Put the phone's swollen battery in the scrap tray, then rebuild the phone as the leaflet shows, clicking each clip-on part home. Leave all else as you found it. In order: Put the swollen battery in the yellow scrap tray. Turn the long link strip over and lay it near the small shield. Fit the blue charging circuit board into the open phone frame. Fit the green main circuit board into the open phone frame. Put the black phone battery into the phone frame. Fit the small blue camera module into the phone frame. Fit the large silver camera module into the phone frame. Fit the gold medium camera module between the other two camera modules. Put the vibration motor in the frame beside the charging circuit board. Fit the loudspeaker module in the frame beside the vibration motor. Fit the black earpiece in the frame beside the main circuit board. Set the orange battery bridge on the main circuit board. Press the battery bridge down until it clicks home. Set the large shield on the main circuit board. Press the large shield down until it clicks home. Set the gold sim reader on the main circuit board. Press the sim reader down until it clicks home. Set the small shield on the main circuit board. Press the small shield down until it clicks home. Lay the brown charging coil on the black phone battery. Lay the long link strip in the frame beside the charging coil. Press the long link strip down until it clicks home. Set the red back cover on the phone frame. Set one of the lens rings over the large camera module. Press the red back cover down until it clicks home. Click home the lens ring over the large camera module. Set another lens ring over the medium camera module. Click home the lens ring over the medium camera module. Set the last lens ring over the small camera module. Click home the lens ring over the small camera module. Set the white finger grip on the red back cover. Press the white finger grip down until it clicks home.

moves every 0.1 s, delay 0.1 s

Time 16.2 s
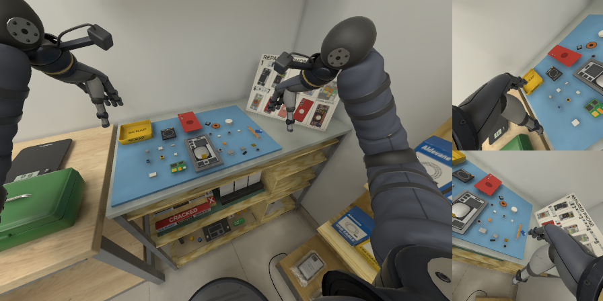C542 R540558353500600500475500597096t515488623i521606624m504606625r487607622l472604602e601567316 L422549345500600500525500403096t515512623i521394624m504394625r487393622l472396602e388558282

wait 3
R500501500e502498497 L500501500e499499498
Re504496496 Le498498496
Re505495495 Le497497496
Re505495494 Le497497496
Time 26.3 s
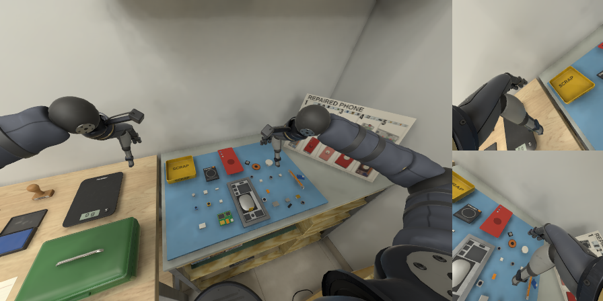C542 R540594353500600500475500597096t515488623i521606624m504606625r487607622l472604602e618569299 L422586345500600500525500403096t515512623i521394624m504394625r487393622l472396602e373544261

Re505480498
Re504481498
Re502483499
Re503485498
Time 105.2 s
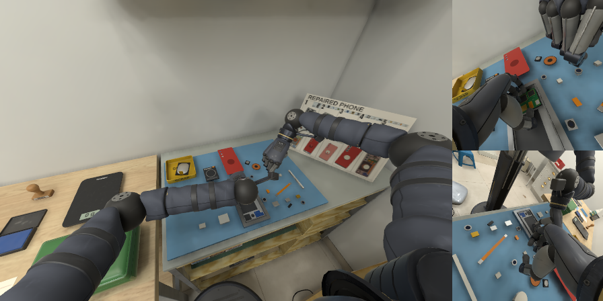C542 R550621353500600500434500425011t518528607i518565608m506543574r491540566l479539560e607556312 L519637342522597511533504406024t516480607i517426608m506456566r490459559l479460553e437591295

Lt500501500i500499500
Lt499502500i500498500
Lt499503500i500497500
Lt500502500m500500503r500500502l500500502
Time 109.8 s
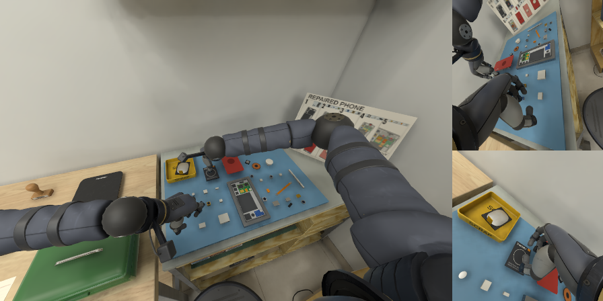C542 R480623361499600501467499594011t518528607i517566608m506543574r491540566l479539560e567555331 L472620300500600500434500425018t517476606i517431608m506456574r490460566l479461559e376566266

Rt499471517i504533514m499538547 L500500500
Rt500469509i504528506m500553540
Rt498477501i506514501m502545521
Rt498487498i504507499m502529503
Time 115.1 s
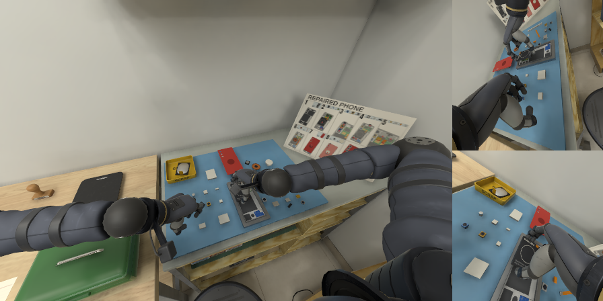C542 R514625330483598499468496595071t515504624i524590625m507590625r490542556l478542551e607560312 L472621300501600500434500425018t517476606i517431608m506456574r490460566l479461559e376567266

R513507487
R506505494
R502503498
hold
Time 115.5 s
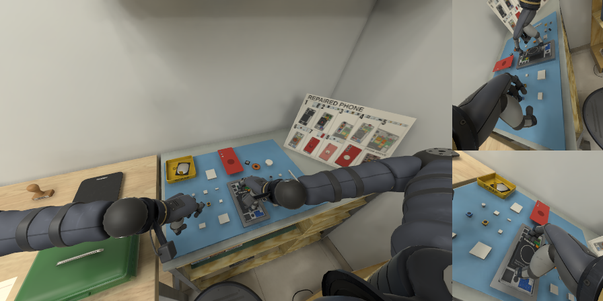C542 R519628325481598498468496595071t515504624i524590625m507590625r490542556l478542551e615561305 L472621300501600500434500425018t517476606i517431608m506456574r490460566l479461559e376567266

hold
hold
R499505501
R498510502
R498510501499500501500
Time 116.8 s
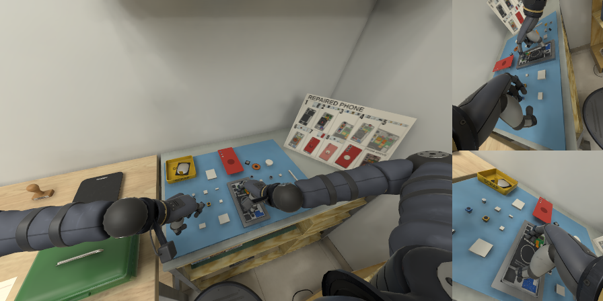C542 R518633325481598497468497595071t515504624i524590625m507590625r490542556l478542551e614564305 L472621300501600500434500425018t517476606i517431608m506456574r490460566l479461559e376567266

R501500500
hold
Rt502514500i500492500m499493500r500501500
R501501500t501505500i500497500m500498500
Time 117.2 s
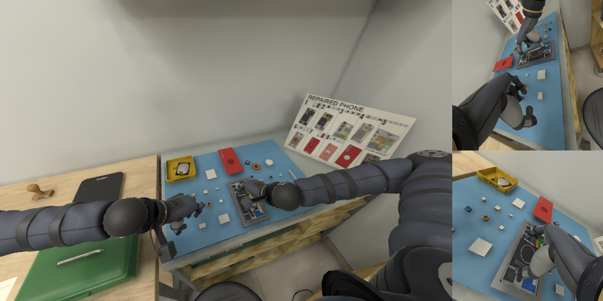C542 R518633325482598496468498595071t515504624i524590625m507590625r490542556l478542551e613564305 L472621300501600500434500425018t517476606i517431608m506456574r490460566l479461559e376567266

Rt500499500i500501500m500501500r500499500
Rt500498500i500502500m500502500r500499500
Rt500497500i500503500m500503500
Rt500496500i500504500m500504500
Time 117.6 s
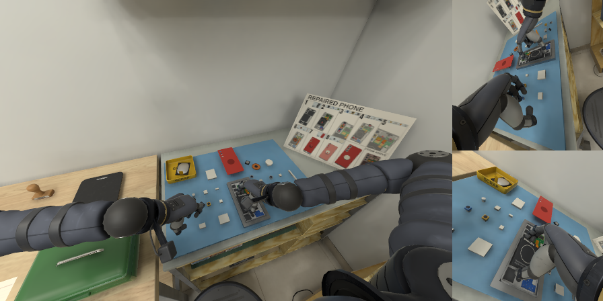C542 R519633325482598496468498595075t515502624i524592625m507592625r490541556l478542551e614564305 L472621300500600500434500425018t517476606i517431608m506456574r490460566l479461559e376567266

Rt500495500i500505500m499507500r500499502l501499504
Rt500497500i500503500r500499506l500499503
Rm499506500r500499505l501498506
Rm499504501l500499503
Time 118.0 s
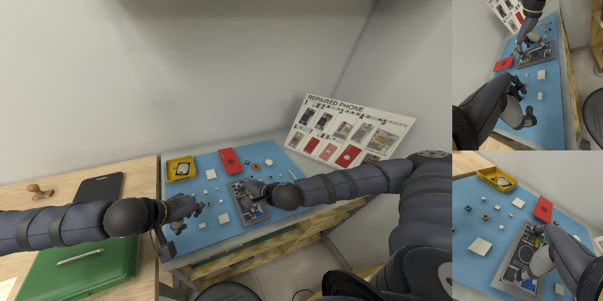C542 R519633325482598496468498595084t515497624i524596625m507596625r490540558l478541553e614564305 L472621300500600500434500425018t517476606i517431608m506456574r490460566l479461559e376567266

R500499500r500501504l500500503
R500497500r500500504l500500502e500496501
R500494501r500501503e502493501
R501489501m501497500r500500502
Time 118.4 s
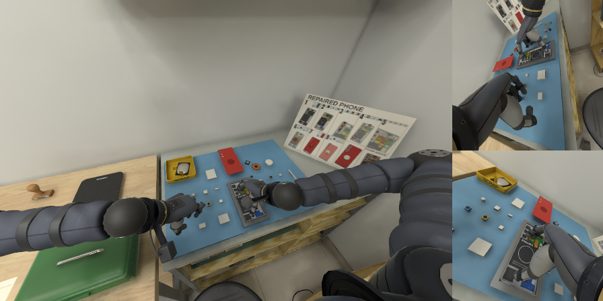C542 R519632325482598496468498595086t515497624i524596625m506600626r490540564l478540558e614563305 L472621300500600500434500425018t517476606i517431608m506456574r490460566l479461559e376567266

R503485501m501496499l501500501
R505484501
R505487501m500498500
R504491501l500500501
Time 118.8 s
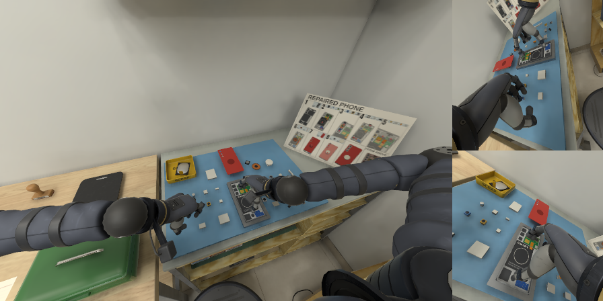C542 R520626326482598496468498595084t515497624i524597625m507597625r490541566l479539559e616560304 L472620300501600500434500425018t517476606i517431608m506456574r490460566l479461559e376567266

R502495501
R501498501
hold
hold
hold
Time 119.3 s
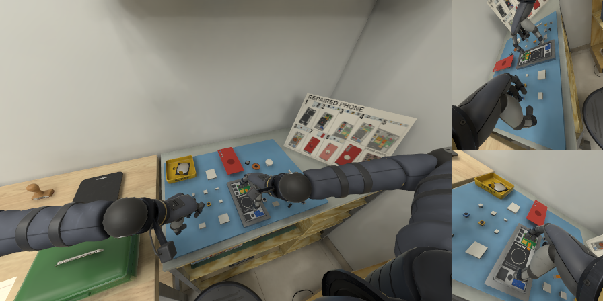C542 R521624326482598496468498595084t515497624i524597625m506596625r490541566l479539560e617558302 L472620300500600500434500425018t517476606i517431608m506456574r490460566l479461559e376567266

R507494511500494498500t500510500i500490500m500492500 L499497509500507500500t501496500i501505500
R516488519501488496500t500513500i500487500m500488500 L498495519501514500500
R530487513502482494500t500513500i500487500m500488500 L498499529501521499500i500505500
R541491500503478493500t500512500i500487500m500488500 L498506536501526498500t500497500i500504500
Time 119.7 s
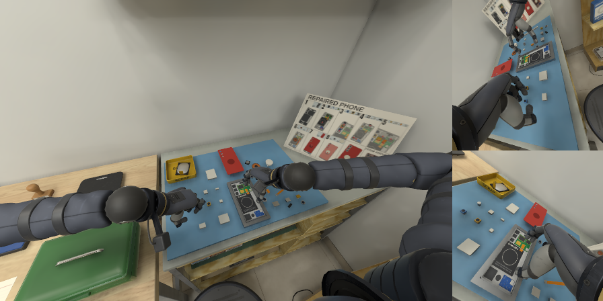C542 R526621331487599495457499590065t515507624i524586625m506587625r490541566l479539560e620556299 L472619306500600501424501435012t517473606i518435608m506456574r490460566l479461559e376564266

R542495491504478493500t500511500i500487500m500488500 L498512535502526497500i500503500
R537499488504480494500t500510500i500488500m500488500 L498518527502523498500t500498500
R528502489504484495500t500509500i500495500m500495500 L498520517501518498500t500497500
R519503492503489497500t500502500i500497500m500495500 L498517510501514498500t500500499i500502500r500500499
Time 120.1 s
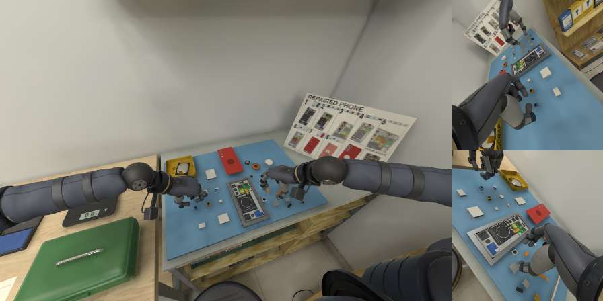C542 R543619328497600498432499573038t515519624i524571625m506573625r490541566l479539560e631554278 L471625319504600501406504466008t517470606i518438608m506456574r490460566l479461559e378562271

R511503495501493498500t500502500 L499511504501509499500t500499499i500504499m500500498r500500497l500499498
R506502499501496498500t500499500m500499500 L500506501500505500500t500501500i500501500m500500501r500500499l500499500
R503502500t501507499i499497500m500497499r500500499l500500499 L500503500t500497500i500502499m500500499r500500499l500500499
R501501500t500501500i499500500m500499500r500499500l500499500 Lt500498500i500498500m500500502r500500502l500500501
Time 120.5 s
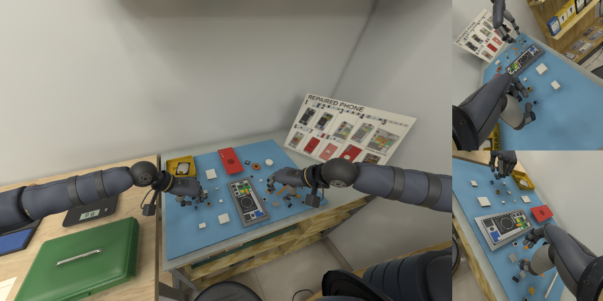C542 R548620326500600500425500567033t515522624i524570625m506570625r490541566l479539560e634554271 L471630321505600501403505477006t517469605i518440607m506457573r490460564l479461558e381566273

Rt501507499i499497500m500495499r500500499l500500499 Lt500499501m500500501
Rt500499500i500501500m500501500r500500501l500500501 Lt500500501
L500501500501498500500
Rt499498501 L500507500501492500500e499497499
L501513500500487500500
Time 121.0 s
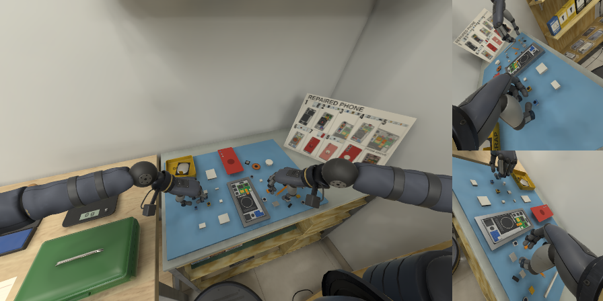C542 R548621326500600501425500566027t516526624i523568625m506568625r490540566l478539559e634554270 L470630321505600501403505477005t517467606i518439607m507457574r490460566l478461559e381566272

L501515499500490500500
L501514499
L500510500
L500507500
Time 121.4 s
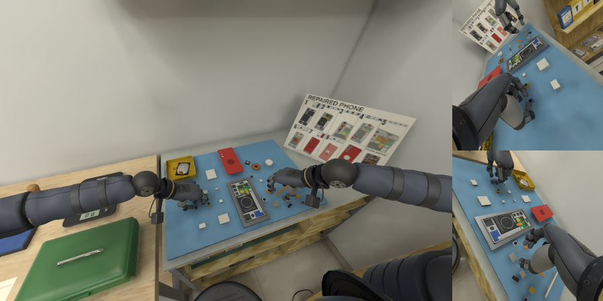C542 R548621326500600501425500566030t515525625i523569625m506570625r490540566l478539560e633554271 L471636321505600502407505464005t517467607i518439607m507457574r490460566l478461559e381567272

hold
hold
Lt500496500i500504501
L500500500t500495500
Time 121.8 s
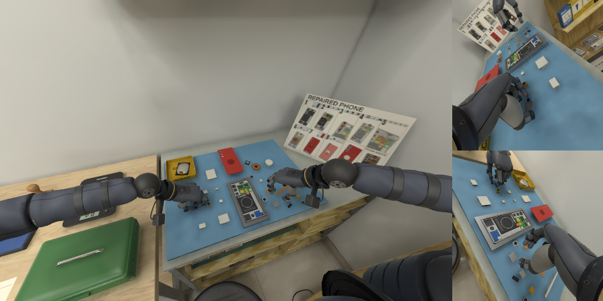C542 R548621326500600501425500566030t515525625i523569625m506570625r490540566l478539560e633554270 L471638321505600502407505464005t517467607i518439607m507457574r490460566l478461559e381568272

Li500505500
Li501506500
Lt501501499i501503498m500500499r500500499
Lt501499498i501504497m500500497r500500497l501500498
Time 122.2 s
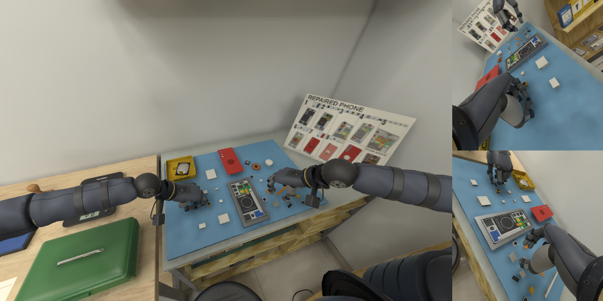C542 R548621326500600501425500566030t515525625i523569625m506570625r490540566l478539560e633554271 L471638321505600502407505464000t517464607i518441609m507457574r490460566l478461559e381568272

hold
Lt500495498i500503499m500500497r500500497l501500497
L500499500m500500497r500500497
L500496500t500496498m500500497r500500497l500500498
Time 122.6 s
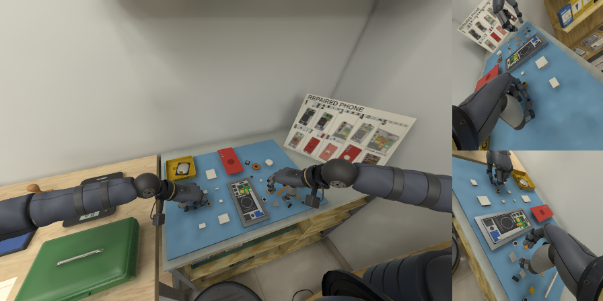C542 R548621326500600501425500567030t515525625i523569625m506570625r490540566l478539560e634554270 L471638321505600502407505464001t518466607i519443608m507457571r490460563l479461557e381568272

L500493500
L499489500t500496498i501504498m500500497r500499498l500499498
L499486499
L499486500
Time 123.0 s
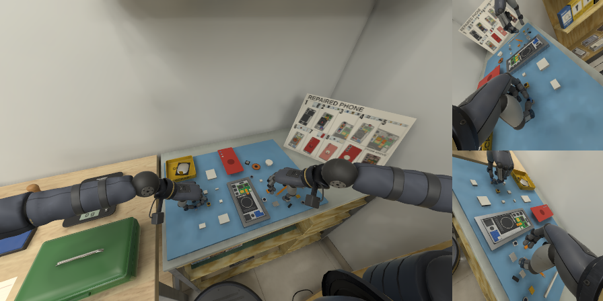C542 R548621326500600501425500567030t515525625i523569625m506570625r490540566l478539560e633554270 L471635321505600502407505464001t518465607i518443609m507457568r490460560l479460555e381567272

L499488500
L500492500
L500496500
L500498500
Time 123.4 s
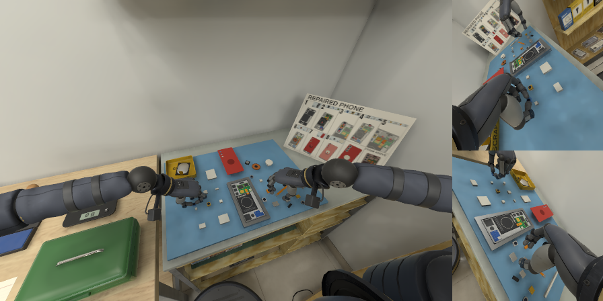C542 R548621326500600501425500567030t515525625i523569625m506570625r490540566l478539560e633554271 L470630321505600502407505464001t517465607i519443609m507457566r490459560l479460554e380565272

hold
hold
hold
L511499504502500502500e509495512
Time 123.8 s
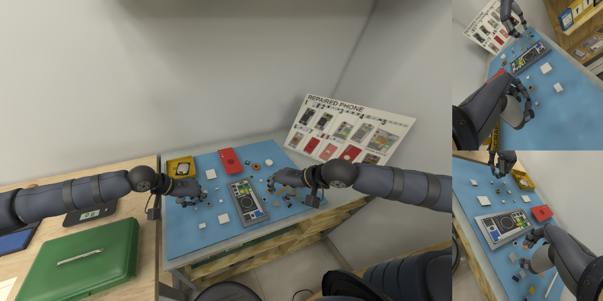C542 R548621326500600501425500567030t515525625i523569625m506570625r490540566l478539560e633554271 L470630321505600502407505464001t517465607i519443609m507457566r490459560l479460554e380565272

L524497509503500504500
L538497513504500507500
L547498517505500508500
L551499518505500508500
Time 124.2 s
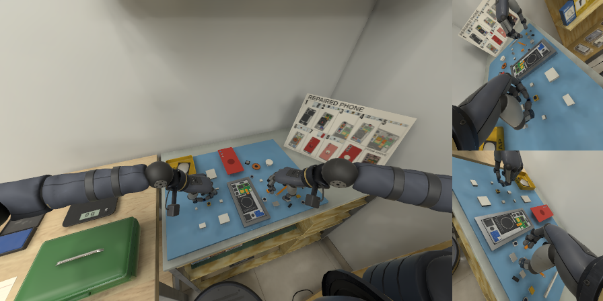C542 R548621326500600501425500567030t515525625i523569625m506570625r490540566l478539560e634554271 L480629324499600506407501464001t517465607i519443609m507457566r490459560l479460554e388563280

L550500517505500508500
L546502516506500508500e550496529
L540503514505500507500
L532505511504500506500
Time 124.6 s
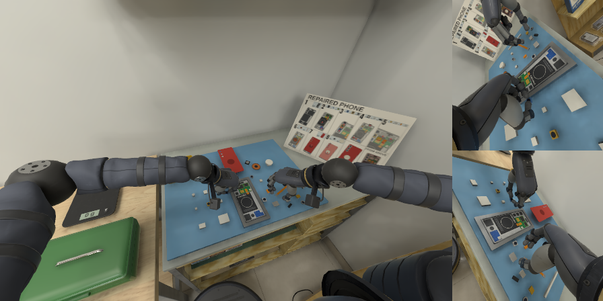C542 R548621326500600501425500567030t515525625i523569625m506570625r490540566l478539560e633554270 L502629333486598514407491464001t517465607i519443609m507457566r490459560l479460554e409562295

L523506508503500504500
L513505504502501502500
L505504502502500501500
L501502500501500500500
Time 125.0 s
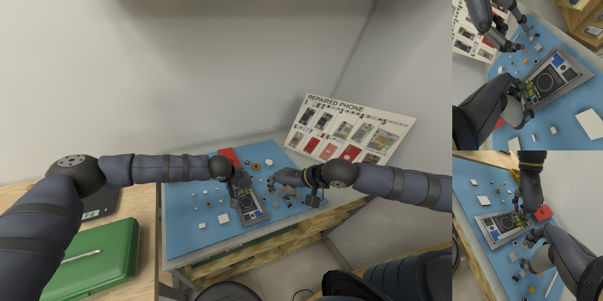C542 R548621326500600501425500566030t515525625i523569625m506570625r490540566l478539560e633554270 L510631336480597517408487464001t517465607i519443609m507457566r490459560l479460554e422563300

hold
L500500500
hold
L500501500
L499505500500499500500
L499509500501498500500
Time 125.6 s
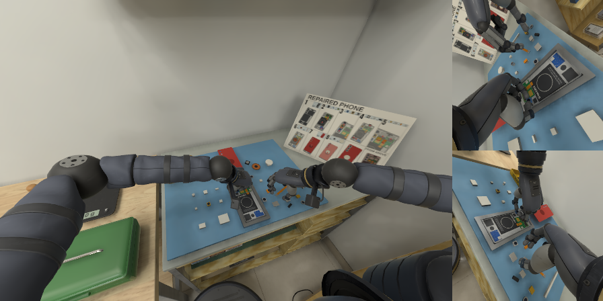C542 R548621326500600501425500567030t515525625i523569625m506570625r490540566l478539560e633554270 L511632336480596518408488464001t517465607i519443609m507457566r490459560l479460554e422563301

L499510500
L499507500
L500505500
L500503500
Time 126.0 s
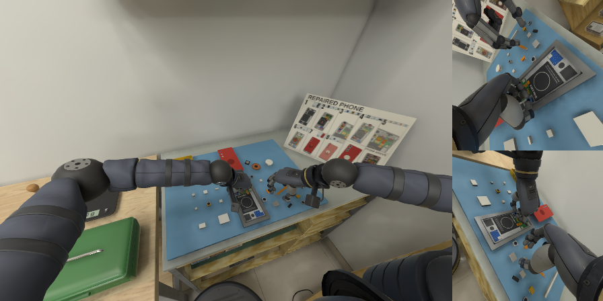C542 R548621326500600501425500567030t515525625i523569625m506570625r490540566l478539560e633554270 L511636337480596518408488462001t517465607i519443609m507457566r490459560l479460554e423566300

L501501499
hold
L501500499
L501500499t501497499i500503498
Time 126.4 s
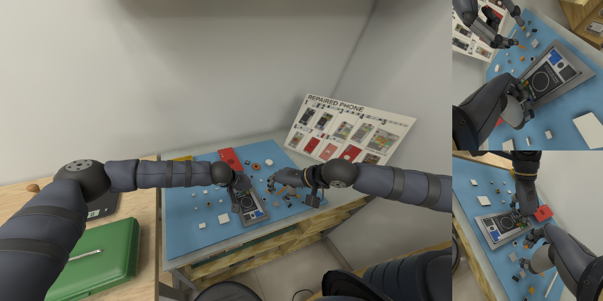C542 R548621326500600501425500567030t515525625i523569625m506570625r490540566l478539560e633554270 L511636337480596518408488462001t517465607i519443609m507457566r490459560l479460554e423566300

L501500498t500499500i500501500
Lt500501500i500499500
L501501499t500502500i500498500
Lt500503500i500497500
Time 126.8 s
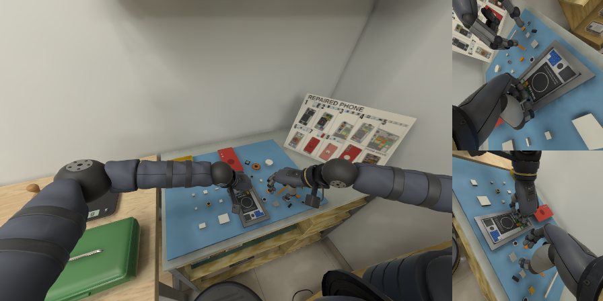C542 R548621326500600501425500567030t515525625i523569625m506570625r490540566l478539560e633554270 L511636336480596518408488462001t517465607i518443609m507457566r490459560l479460554e423567300

hold
L499500500
L499497500
L500494500
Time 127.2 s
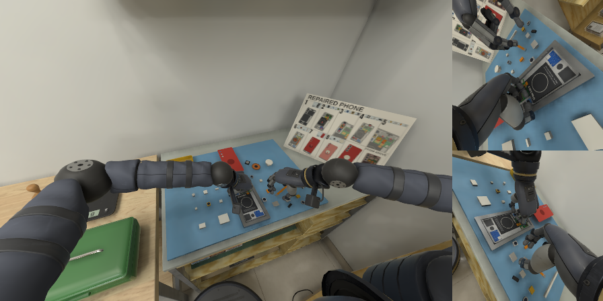C542 R548621326500600501425500567030t515525625i523569625m506570625r490540566l478539560e633554270 L511636336480596518408488462005t517468606i518440608m507457566r490459560l479460554e423567300

L500488502t500499500i499499500m500500502r500500502l500500502
L499484503m500500505
L498484505i500500499m500500506
L497487505i500500499m500500505r500500502l500500502e498488501
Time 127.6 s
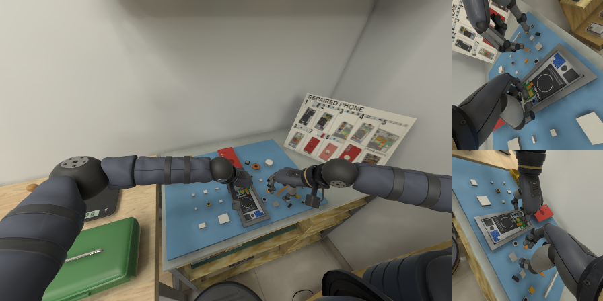C542 R548621326500600501425500566030t515525625i523569625m506570625r490540566l478539560e633554270 L511632337480596518408488462005t517468607i518439609m507457568r491459561l479460555e423564300

L498491505
L499495503r500500502
Lm499500501r499500502l500500502
hold
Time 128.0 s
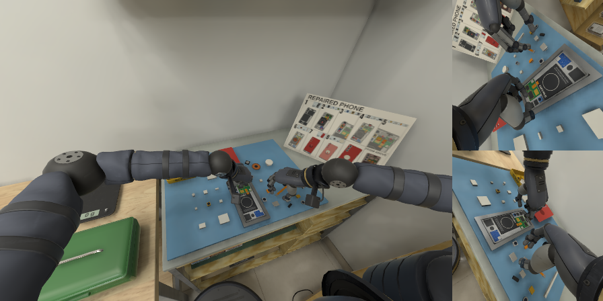C542 R548621326500600501425500566030t515525625i523569625m506570625r490540566l478539560e633554270 L510628338480596518408488462004t517467607i518439608m507457573r491459563l478460557e422561301

Lr500500502
Ll500501501
hold
Rt500496501i500505502m500496498
Rt500485502i498515502m499484487 Ll501501500
Rt500474501i496525501m499474468
Rt501472498i493529497m500480462
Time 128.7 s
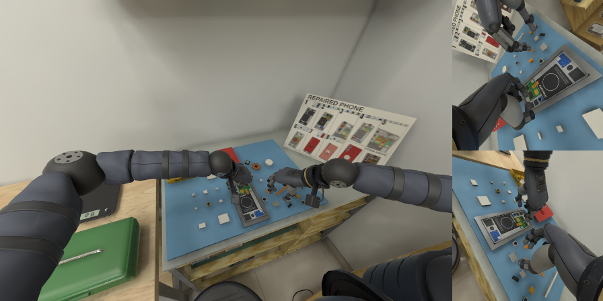C542 R548621326500600501425500567034t515520626i523575627m506564621r490540566l478539560e633554270 L510628338480596518408488462004t517467607i518439608m506457574r490459566l478461559e422561301

Rt501478496i495519497m501491469
Rt500487497i495512497m501499480
hold
Ri499502499m500500495
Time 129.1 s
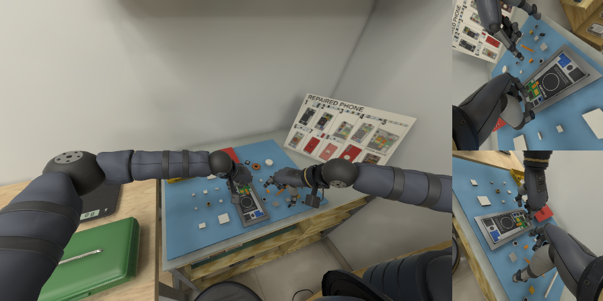C542 R548621326500600501425500567068t515491624i516603624m506544580r490540566l478539560e633554270 L510628338480596518408488462004t517467607i518439608m506457574r490459566l479461559e422561301

hold
Ri500498501m500500499
R497499504500504500500t500508502i500486502 L493493498498500499500
R493497510500510501500t500511501i500482497 L482482496497501497500
